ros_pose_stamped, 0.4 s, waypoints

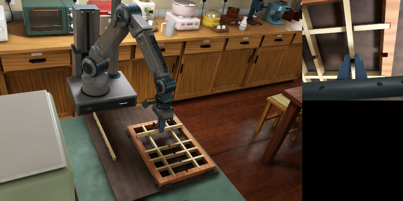R 540 178 854, 10 0 -99, -99 -1 -10, 8. Base. Camera 1312 -317 1627, -72 40 -56, 41 91 12
pose: {position: {x: 0.5401, y: 0.1779, z: 0.8539}, orientation: {x: -0.711, y: 0.701, z: -0.036, w: 0.036}}
gripper: {position: 0.0082}
base: {forward: 0.0000, left: 0.0000, turn_left: 0.000}

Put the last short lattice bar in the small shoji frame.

pose: {position: {x: 0.5357, y: 0.1758, z: 0.8476}, orientation: {x: -0.710, y: 0.703, z: -0.036, w: 0.034}}
gripper: {position: 0.0002}
